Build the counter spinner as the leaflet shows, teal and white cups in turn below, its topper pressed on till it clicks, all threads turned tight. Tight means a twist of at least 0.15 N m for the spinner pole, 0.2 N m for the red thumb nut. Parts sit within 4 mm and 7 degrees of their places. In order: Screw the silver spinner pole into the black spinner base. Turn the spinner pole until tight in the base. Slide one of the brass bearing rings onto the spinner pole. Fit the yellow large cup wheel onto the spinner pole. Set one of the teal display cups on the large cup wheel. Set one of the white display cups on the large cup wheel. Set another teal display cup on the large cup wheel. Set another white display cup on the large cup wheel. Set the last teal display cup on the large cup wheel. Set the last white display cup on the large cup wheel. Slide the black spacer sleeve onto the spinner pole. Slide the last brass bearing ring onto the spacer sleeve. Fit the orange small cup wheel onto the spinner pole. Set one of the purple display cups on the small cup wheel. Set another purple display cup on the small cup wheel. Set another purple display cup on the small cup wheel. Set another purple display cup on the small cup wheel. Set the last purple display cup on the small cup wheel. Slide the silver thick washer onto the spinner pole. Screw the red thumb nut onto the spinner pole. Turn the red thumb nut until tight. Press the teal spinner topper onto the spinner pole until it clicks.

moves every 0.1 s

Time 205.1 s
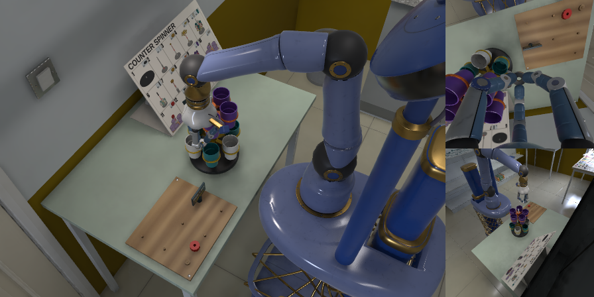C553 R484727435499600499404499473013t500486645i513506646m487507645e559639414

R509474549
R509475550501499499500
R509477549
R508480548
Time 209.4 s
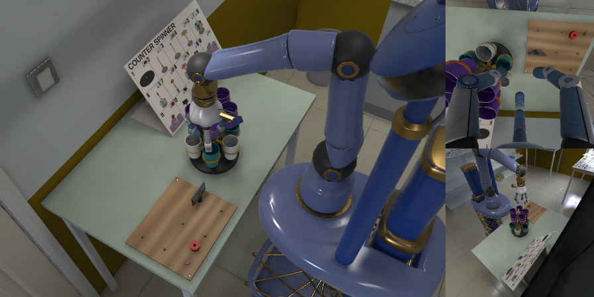C553 R488729432500600500417501444050t500467647i529516647m471517646e562639413

R492536457499482501500
R491536458499482501500
R490537459500482500500
R490538460500481500500
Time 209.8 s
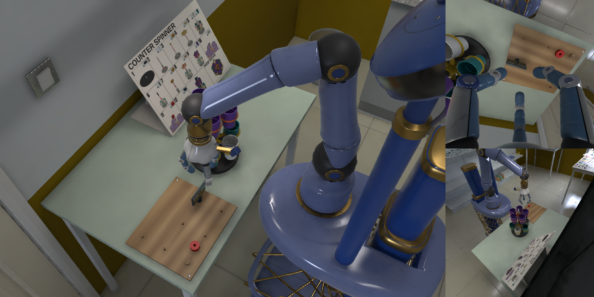C553 R485744414500600500434501425050t500467647i529516647m471517646e554640412

R490539460499481501500
R491539461499482501500
R491539461499482501500
R490539461499481501500e464515487
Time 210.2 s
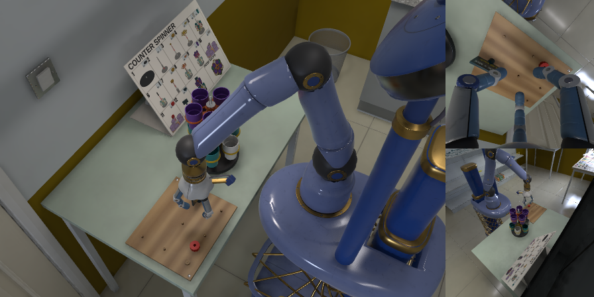C553 R481761398500600500457500410050t500467647i529516647m471517646e540644410

R490537463500482501500
R492535466500484501500
R493527474499487501500
R495519482499491500500
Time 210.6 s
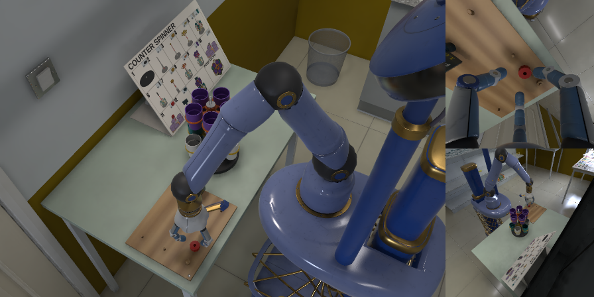C553 R477775384500600500479500402050t500467647i529516647m471517646e527651404

R497510491500495501500
hold
hold
hold
